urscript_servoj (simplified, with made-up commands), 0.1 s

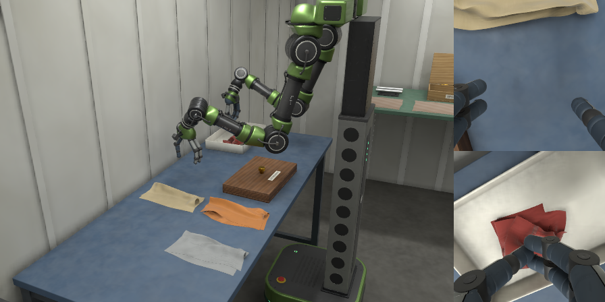R joints 0 14 106 37 -100 124, 549 -155 993, -1 -1 -100, -36 -93 1, 0, tips 0 -4 144, 12 3 146, -12 4 146. L joints 29 9 111 25 -89 145, 509 404 990, -2 1 -100, 97 -23 -2, 89, tips 0 54 146, 12 -52 147, -12 -52 147. Torso joints 698. Base. Camera -343 1837 1690, 39 -84 -38, -91 -42 -1
right: servoj([-0.0045, 0.2371, 1.8437, 0.6422, -1.7465, 2.1695])
right: rq_move(255)
right: set_thumb([0.000, -0.004, 0.144])
right: set_index([0.012, 0.003, 0.146])
right: set_middle([-0.012, 0.004, 0.146])
left: servoj([0.5000, 0.1591, 1.9399, 0.4329, -1.5544, 2.5239])
left: rq_move(75)
left: set_thumb([0.000, 0.054, 0.146])
left: set_index([0.012, -0.052, 0.147])
left: set_middle([-0.012, -0.052, 0.147])
set_torso([0.698])
set_base([0.000, 0.000, 0.0000])

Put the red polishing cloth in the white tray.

right: servoj([-0.0053, 0.2375, 1.8429, 0.6417, -1.7465, 2.1689])
right: rq_move(254)
right: set_thumb([0.000, -0.003, 0.144])
right: set_index([0.012, 0.002, 0.145])
right: set_middle([-0.012, 0.002, 0.145])
left: servoj([0.5492, 0.1808, 1.8924, 0.4451, -1.5408, 2.4953])
left: rq_move(74)
left: set_index([0.012, -0.053, 0.147])
set_base([0.000, 0.000, 0.0001])
